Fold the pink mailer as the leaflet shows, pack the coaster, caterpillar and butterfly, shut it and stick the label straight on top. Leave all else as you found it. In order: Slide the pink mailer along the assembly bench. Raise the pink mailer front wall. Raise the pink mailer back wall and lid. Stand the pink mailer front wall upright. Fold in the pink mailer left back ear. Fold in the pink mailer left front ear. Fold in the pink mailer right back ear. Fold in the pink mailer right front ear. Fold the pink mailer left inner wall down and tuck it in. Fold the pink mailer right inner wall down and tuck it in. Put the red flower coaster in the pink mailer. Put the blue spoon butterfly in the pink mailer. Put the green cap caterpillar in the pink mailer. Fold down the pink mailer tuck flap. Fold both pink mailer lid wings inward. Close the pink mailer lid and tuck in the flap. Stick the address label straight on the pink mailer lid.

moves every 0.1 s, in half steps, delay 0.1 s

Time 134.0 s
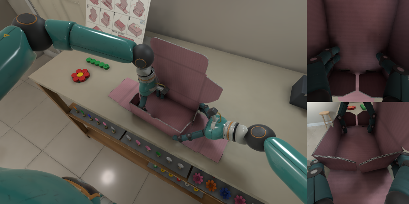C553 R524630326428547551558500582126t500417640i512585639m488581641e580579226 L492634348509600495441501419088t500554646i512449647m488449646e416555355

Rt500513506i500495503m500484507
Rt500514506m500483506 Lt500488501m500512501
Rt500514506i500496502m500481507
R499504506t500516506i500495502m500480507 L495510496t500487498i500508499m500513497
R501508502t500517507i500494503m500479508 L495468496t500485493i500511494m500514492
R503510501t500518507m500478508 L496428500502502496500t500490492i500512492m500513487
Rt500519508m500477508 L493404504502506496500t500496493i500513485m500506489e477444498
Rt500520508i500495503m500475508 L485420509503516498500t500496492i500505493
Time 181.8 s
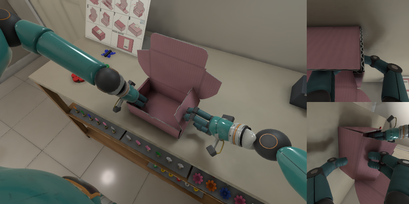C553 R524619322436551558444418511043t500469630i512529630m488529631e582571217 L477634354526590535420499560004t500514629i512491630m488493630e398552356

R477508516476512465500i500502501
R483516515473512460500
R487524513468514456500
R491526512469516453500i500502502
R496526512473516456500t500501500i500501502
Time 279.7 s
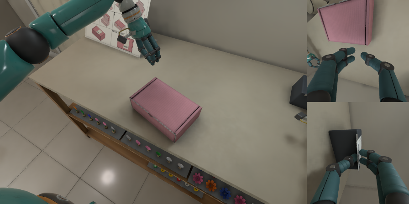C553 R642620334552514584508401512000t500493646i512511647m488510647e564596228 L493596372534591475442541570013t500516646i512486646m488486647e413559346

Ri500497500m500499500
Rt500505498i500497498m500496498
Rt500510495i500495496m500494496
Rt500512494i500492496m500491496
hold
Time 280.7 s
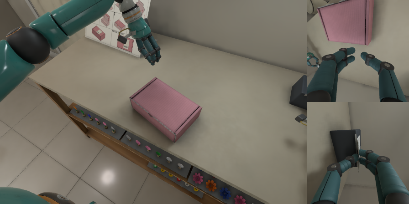C553 R639616329553516583509401513000t500495645i512508646m488508647e568592217 L493596372534590475442541570013t500516646i512486646m488486647e413559346

R464462454477506516500
R463462452472510520500
R453462454472512520500
R430464466477512519500
R404468482482510516500
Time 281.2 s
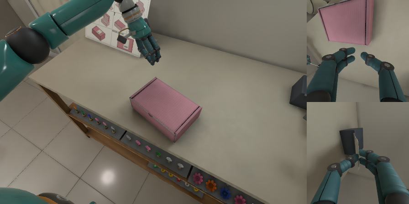C553 R628606318555539573524408531000t500495645i512508646m488508647e575562207 L493596372534590475442541570013t500516646i512486646m488486647e413559346

R385472496487510510500
R377474506491510505500
R374474509494508506500
R375472511494508506500
R376476513495508503500e502504546
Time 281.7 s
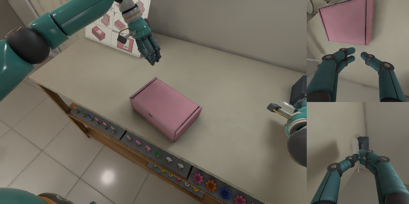C553 R597599316558551564535414537000t500495645i512508646m488508647e574554205 L493596372534591475442541570013t500516646i512486646m488486647e413559346

R376480513498508501500e501510558
R377484515502506499500e498520569
R378490516505504497500e492530582
R379498518506504494500e486536596
R381500520507502493500e473532608
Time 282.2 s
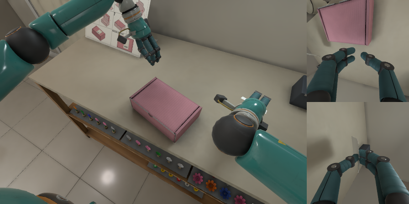C553 R560595320562549561536413534000t500495645i512508646m488508647e573560227 L493596372534591475442541570013t500516646i512486646m488486647e413559346

R382504521510502489500e464536614
R381508524512500485500e450544618
R379514525516498483500e436550617
R393516524515496486500e431510609
R422514518511498491500e436440594
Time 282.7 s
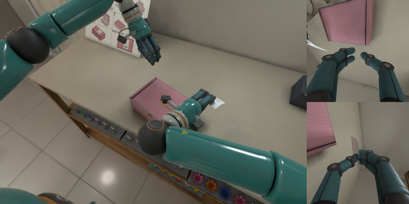C553 R528598326567534566524406524000t500495645i512508646m488508647e559568258 L493596372534591475442541570013t500516646i512486646m488486647e413559346

R447508514507500493500e436402579
R457506510506500494500e433406567
R459510509506500494500e425428561
R448510511506498491500e407436562
R420512519512498488500e359440576
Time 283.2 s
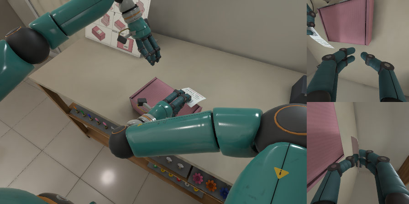C553 R516599329568524569517403517000t500495645i512508646m488508647e543550273 L493596372534591475442541570013t500516646i512486646m488486647e413559346

R408514522513498487500e338456569
R438508515508500490500e398478537
Re464494510
hold
hold
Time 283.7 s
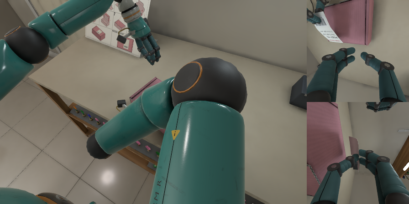C553 R502601332569513571509401510000t500495645i512508646m488508647e515540286 L493596372534591475442541570013t500516646i512486646m488486647e413559346

R494522499498498504500 L530512465497504495500
R491546494493498507500t500509496i500491496m500490496 L559528428493510493500
R494544490483500518500 L573536413492512491500
R495528491473500528500e534490486 L572532415492512491500
R496520493466500533500 L570534415492512491500
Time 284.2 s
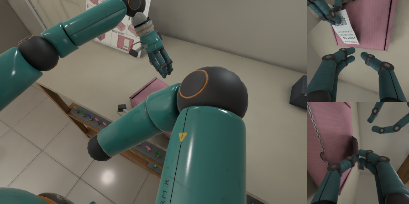C553 R500609330567527570519404519000t500495645i512508646m488507647e517544287 L506601358537587468450548572013t500515646i512486646m488486647e417564345

R496516498467500530500 L566534420492510491500
R497510499481500519500 L541538451e520524487
L514542484e504518495
L500544500
R500500500500500500500 L498544501
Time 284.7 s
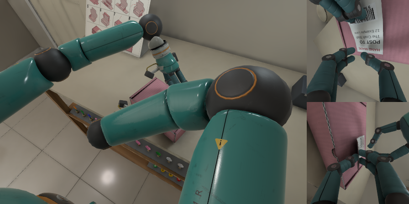C553 R499613330560550563535413536000t500495645i512508646m488507647e526541283 L517612344539584463456553573013t500515646i512486646m488486647e424572341

L501526502
hold
Lt500504502
Lt500506502
R500500500497500502500t500507497i500494497m500493497
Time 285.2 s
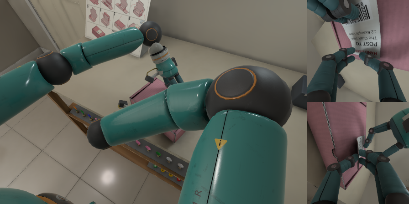C553 R499613330560550563535413536000t500495645i512508646m488507647e526541282 L517616344539584463456553573009t500512644i512486646m488486647e424574340

R504498502488500512500t500502499i500498499m500498499 Lt500507502
R505496504479500520500t500499500i500501500m500501500 Lt500508503
R506496506474500526500t500498500i500502500m500502500 Lt500509503
R507498507471500530500t500496500i500504500m500503500e542482469 Le500502500
R507498507470500531500t500495500i500505500m500505500 L500508500t500509503
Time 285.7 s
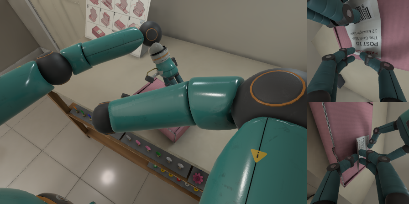C553 R500612330551568553547427549000t500493646i512509646m488509647e533538278 L517615344540584463456553573010t500513644i512486646m488486647e424574340

R507498507470500528500t500485500i500511500m500511500 Lt500510504
R506500506474500526500t500484499i500508500m500509500
R502502503477500524500t500486499 Lt500511504
R500502500481500519500t500490499
R495500496485500514500t500494500 Lt500512504
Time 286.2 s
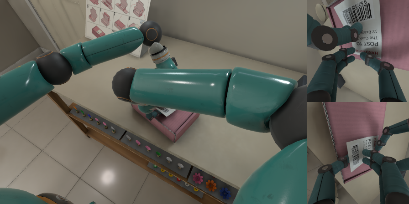C553 R501613331531590531562456565024t500477645i512519646m488519647e543538271 L517615344539584462456553573011t500513645i512486646m488486647e424574340

R489498490488500512500
R485498488493500507500t500497501 Lt500513504
R493500493497500502500t500504501
R499502498498500501500t500506501 Lt500513504
Rt500506500
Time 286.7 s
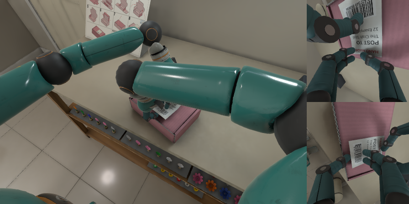C553 R499613329525593526565464567027t500475645i512519646m488519647e543538271 L517615344540584462456553573011t500514645i512486646m488486647e424574340

Lt500514504
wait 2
R502502503t500502500 Lt500514504
hold
Lt500515504
hold
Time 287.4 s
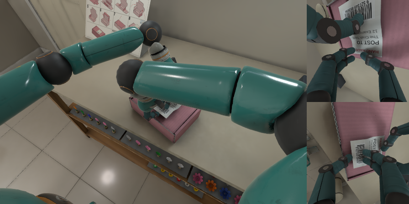C553 R499613329525593526565464567023t500478646i512519646m488519647e543538271 L517615344540584462456553573012t500515645i512486646m488486647e424574340

Rt500503499 Lt500515503
hold
R500496496
R493486481501498502500t500503499e502482492
R501480471505496511500t500499500 Lt500514504
R527482472509494525500
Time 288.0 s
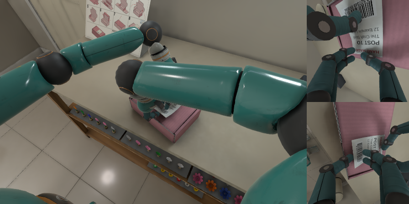C553 R498612327525593526565464567021t500481645i512519646m488519647e544537270 L517615343540584462456553573013t500515645i512486646m488486647e424574340

R555486475511492538500 Lt500513504
R572486479514488545500
R575492489515488543500
R572502503514490534500 Lt500512504
R565516521509494523500
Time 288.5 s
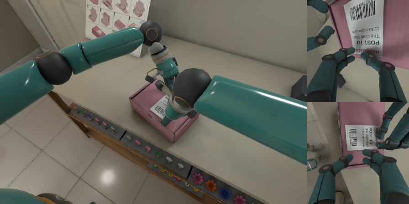C553 R512607322491592537568478570022t500480645i512519646m488519647e565541243 L517615343540584462456553573013t500516645i512486646m488486647e424574340

R556530538
R539528537
R519516519e498502508 Lt500512504
Lt500512504
hold
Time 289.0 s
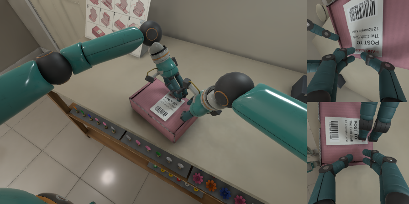C553 R524612328480589541568483571022t500480645i512519646m488519647e569546238 L517615344540584462456553573012t500515645i512486646m488486647e424574340

hold
hold
hold
R498500501
hold
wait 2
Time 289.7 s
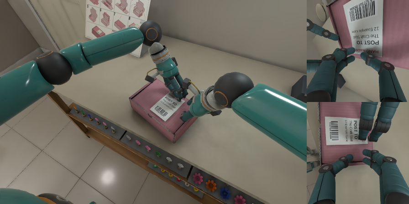C553 R523612328481589541568482571022t500480645i512519646m488519647e568546238 L517615344540584462456553573012t500515645i512486646m488486647e424574340

R500520500
R496536498 L496512500
R496528498 L485512488503500505500t500511504
R500516500 L472514473508500509500
R501516502498500501500m500499500 L466516467509500511500
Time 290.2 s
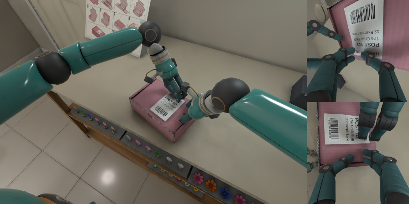C553 R523615328481589541568482571021t500482644i512519646m488520647e569547238 L515615342538585464456551574013t500516646i512486646m488486647e423574341

Rt500497502 L468516468507500512500
L468516468507502512500t500510503
L468516468506502510500
Rt500496502 L467518469503500508500e474502507
Rm500498500 L467518469t500509503e469504507
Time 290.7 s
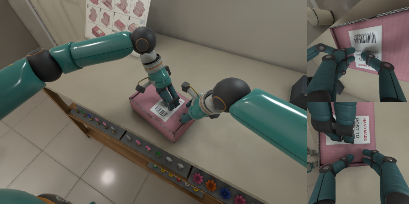C553 R523615328480589541568483571021t500482644i512519646m488520647e569547238 L507615333532591472452541578013t500516646i512486646m488486647e415574344

Rt500495503 L469516472
R500516500 L472516473
L475514475t500509502
Rt500494503m500498500 L478514480
Rt500493503 L485514488t500508502
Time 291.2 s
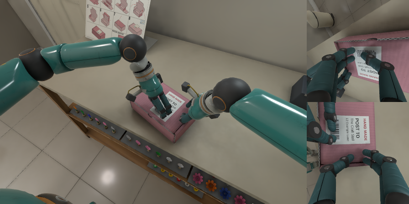C553 R523615328480589541568483571020t500482645i512519646m488519647e569547238 L501616326531591472452541578013t500516645i512486646m488486647e409575345

hold
Rt500492502
hold
R501512502t500488502i500503500m500503499 L496506500t500512502i500495500m500495500
R500482500t500478501i500512500m500513499 L496478500t500523502i500487501m500487500
R501450494t500466500i500520500m500523500 L493446507t500534500i500479500m500479500
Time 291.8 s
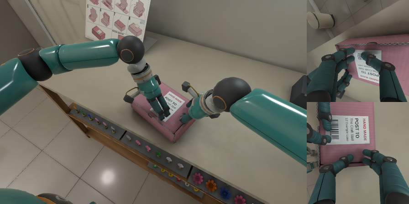C553 R523614328480589540568483571030t500474646i512522646m488521646e569547238 L499614325530591471452541577025t500524646i512482647m488482647e408574346

R505430474t500472498i500522500m500524500 L479434523t500531498i500474500m500474500
R509436445t500489499i500516500 L460444539t500513498
R515446422t500501500m500508500 L441462557t500501499
R518454407 L429472572t500495500e434480510
R518458400t500504500 L421476577e431482507
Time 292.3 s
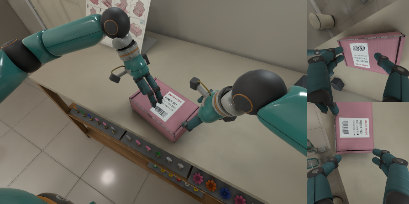C553 R526599314481589541568482571074t500452646i512543647m488544646e571541226 L489602335531591471452541577074t500548645i512457647m488457647e401568348

R516460403 L421474577e437482504
R510476440 L422476576e442482501
R504494479 L423480578e450482498
L425478580
L429480572
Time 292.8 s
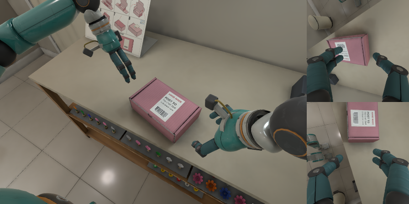C553 R529592298480589541568482571072t500455645i512544647m488544646e571537205 L468595357531591471452541577073t500546645i512456647m488456647e384563349

L455488542
L485494514
hold
hold
L500502500
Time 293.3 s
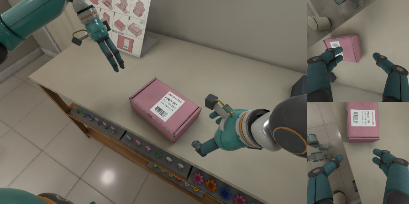C553 R529592298480589540568483571072t500455645i512544647m488544646e571537206 L460592364531591471452541577073t500546645i512456647m488456647e379561348

hold
L500502500
hold
L500502500
hold
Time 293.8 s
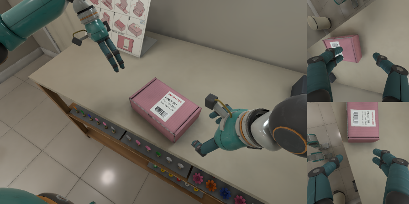C553 R529592298480589540568483571072t500455645i512544647m488544646e571537206 L460592364531591471452541577073t500546645i512456647m488456647e379561348

hold
hold
hold
hold
hold
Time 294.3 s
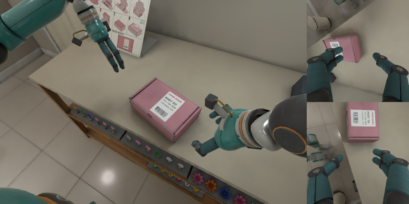C553 R529592298480589540568483571072t500455645i512544647m488544646e571537206 L460593364531591471452541577073t500546645i512456647m488456647e379561348

done
